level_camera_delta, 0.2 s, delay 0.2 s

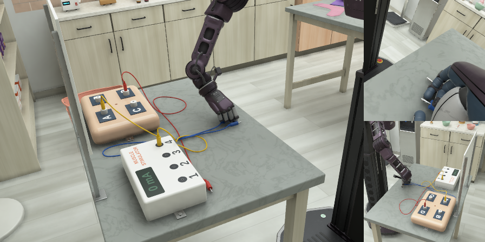R 111 584 1019, 23 97 12, 54 -2 -84, 10, tips 15 23 90, 14 55 92, 5 36 62, -8 34 55, -17 33 50. Base. Camera 582, -4 49 87, 100 9 0

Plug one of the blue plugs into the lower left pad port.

R501501495500500499501t498500502i500502501m499501501r500500500l500500500 B500500500
